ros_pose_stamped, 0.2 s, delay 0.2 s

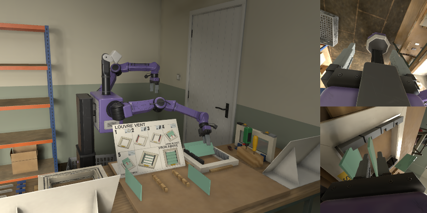R 624 -500 97, -19 -63 -75, 0 -77 64, 21. L 523 181 370, 0 0 -100, 0 -100 0, 94. Base. Camera -380 -1768 708, 43 87 -22, 90 -44 3
right_pose: {position: {x: 0.6241, y: -0.4995, z: 0.0974}, orientation: {x: 0.935, y: -0.033, z: -0.090, w: 0.340}}
right_gripper: {position: 0.0214}
left_pose: {position: {x: 0.5233, y: 0.1807, z: 0.3703}, orientation: {x: -1.000, y: 0.000, z: 0.000, w: 0.000}}
left_gripper: {position: 0.0940}
base: {forward: 0.0000, left: 0.0000, turn_left: 0.000}

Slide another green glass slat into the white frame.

right_pose: {position: {x: 0.6164, y: -0.4912, z: 0.1351}, orientation: {x: 0.936, y: -0.055, z: -0.079, w: 0.339}}
left_pose: {position: {x: 0.5231, y: 0.1807, z: 0.3705}, orientation: {x: -1.000, y: 0.000, z: 0.000, w: 0.000}}
